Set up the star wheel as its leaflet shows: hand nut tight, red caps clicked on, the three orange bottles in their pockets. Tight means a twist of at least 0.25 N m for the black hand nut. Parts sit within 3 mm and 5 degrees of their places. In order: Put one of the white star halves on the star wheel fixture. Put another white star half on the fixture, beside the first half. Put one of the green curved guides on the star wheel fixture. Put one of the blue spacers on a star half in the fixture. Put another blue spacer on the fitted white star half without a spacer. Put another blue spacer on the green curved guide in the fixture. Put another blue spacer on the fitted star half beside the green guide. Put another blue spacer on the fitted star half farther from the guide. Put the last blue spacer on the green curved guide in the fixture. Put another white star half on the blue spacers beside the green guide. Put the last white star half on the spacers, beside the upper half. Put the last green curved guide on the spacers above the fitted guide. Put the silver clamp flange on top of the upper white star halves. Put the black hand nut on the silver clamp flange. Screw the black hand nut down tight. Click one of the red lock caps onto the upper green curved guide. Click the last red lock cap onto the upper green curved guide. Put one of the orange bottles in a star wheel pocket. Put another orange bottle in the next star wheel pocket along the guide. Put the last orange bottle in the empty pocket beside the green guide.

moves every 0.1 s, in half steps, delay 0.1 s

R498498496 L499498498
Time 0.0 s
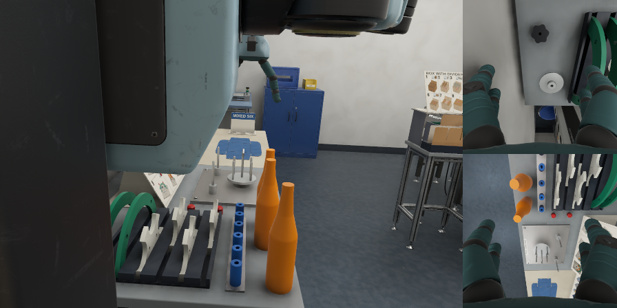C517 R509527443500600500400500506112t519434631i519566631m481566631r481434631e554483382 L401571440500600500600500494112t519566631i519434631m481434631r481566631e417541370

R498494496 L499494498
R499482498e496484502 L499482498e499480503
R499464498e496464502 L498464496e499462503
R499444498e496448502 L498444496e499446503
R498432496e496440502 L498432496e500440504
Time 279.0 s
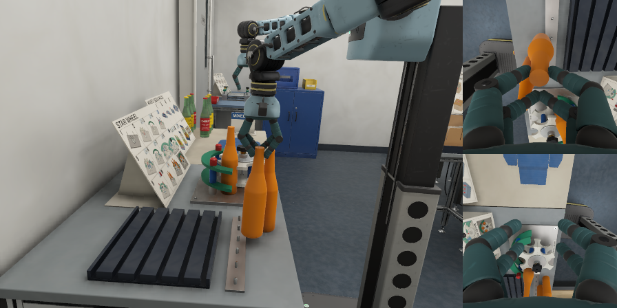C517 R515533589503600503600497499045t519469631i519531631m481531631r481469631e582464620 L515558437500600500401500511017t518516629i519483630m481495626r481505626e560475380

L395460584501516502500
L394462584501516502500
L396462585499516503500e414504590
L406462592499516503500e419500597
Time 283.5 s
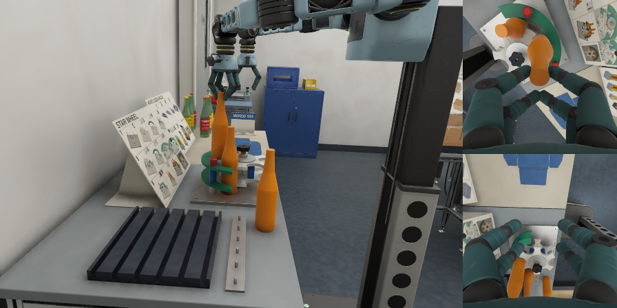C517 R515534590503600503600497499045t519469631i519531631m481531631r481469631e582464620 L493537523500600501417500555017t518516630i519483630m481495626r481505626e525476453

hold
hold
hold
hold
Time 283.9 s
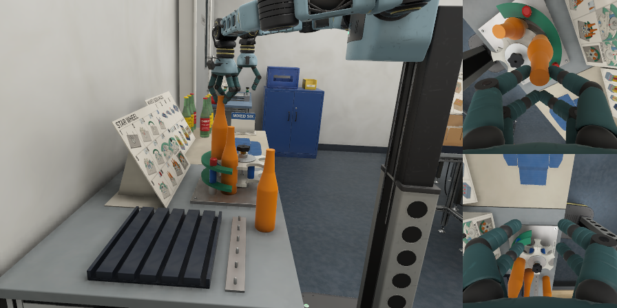C517 R515534589503600503600497499045t519469631i519531631m481531631r481469631e582464620 L493540523500600501417500555017t518516630i519483630m481495626r481505626e525477453

L504510498
L502526499498500501500
L502548499497500499500
L502560499
L501562497
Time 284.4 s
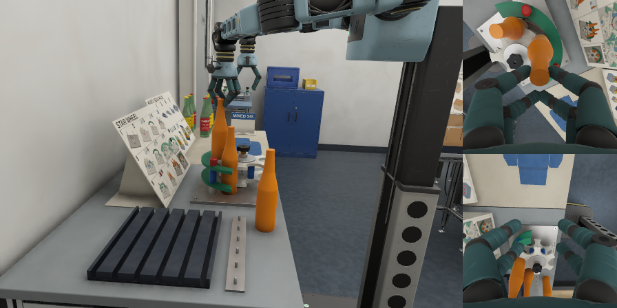C517 R515534589503600503600497499045t519469631i519531631m481531631r481469631e582464620 L493544524501600500417500555017t518516630i519483630m481495626r481505626e526479454

L503558497
L502558495
L503560497
L503552497
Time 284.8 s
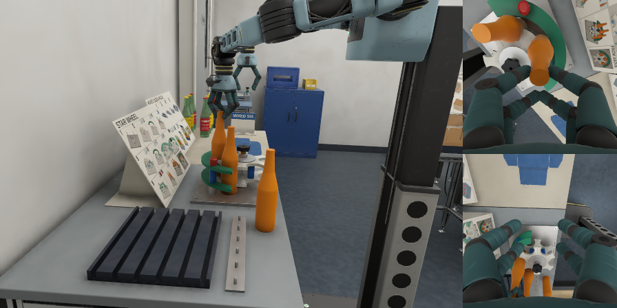C517 R515534590503600503600497499045t519469631i519531631m481531631r481469631e582464620 L493554524501600500417501555017t518516630i519483630m481495626r481505626e527484457

L503536497
hold
hold
L503498497
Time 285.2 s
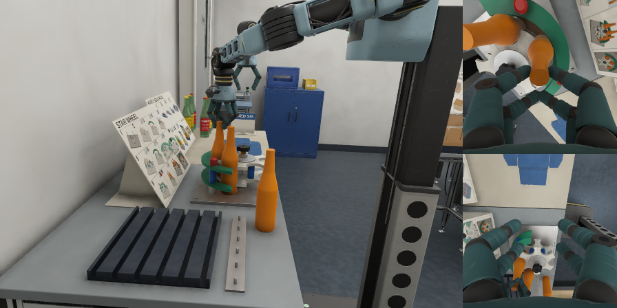C517 R515534590503600503600497499045t519469631i519531631m481531631r481469631e582464620 L493562524501600500417501555017t518516630i519483630m481495626r481505626e529488459

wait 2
L503502497t500488496i500521491m500512494r500488494
Lt500500501i500499500m500499500r500499500
Lt500502500i500498500m500498500r500502500
L503498497t500504500i500496500m500496500r500504500
L503488497t500509500i500492500m500488502r500513502
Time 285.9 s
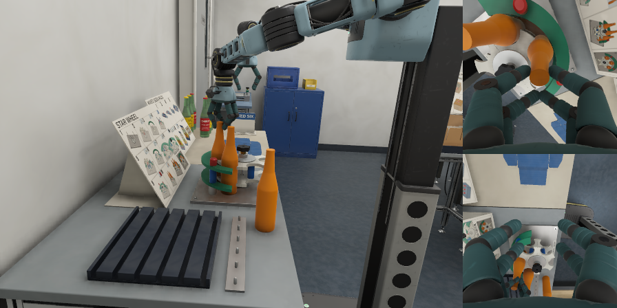C517 R515534589503600503600497499045t519469631i519531631m481531631r481469631e582464620 L493562524501600500417501555021t518518631i519481631m481493627r481506627e529488459

L505472496t500510500i500491500m500485503r500515503
L508452488t500508500i500494500m500485503r500515503e486474480
L512440474502498499500t500502500i500498500m500489503r500511503
L524448447505494496500r500507502
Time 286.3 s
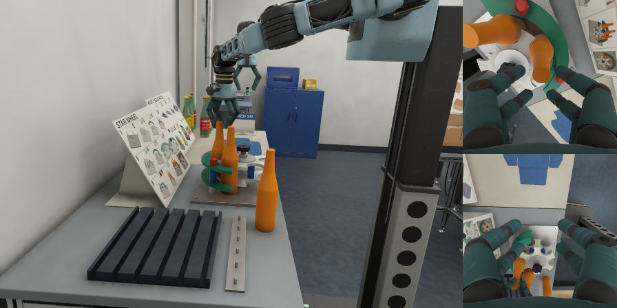C517 R515534589503600503600497499045t519469631i519531631m481531631r481469631e582464620 L493559523501600500417501555039t518528631i519473631m481480629r481519629e528486457

L536464420506492495500m500496501
L547480397510490493500
L553490381510488493500r500502500
L557496375510488493500
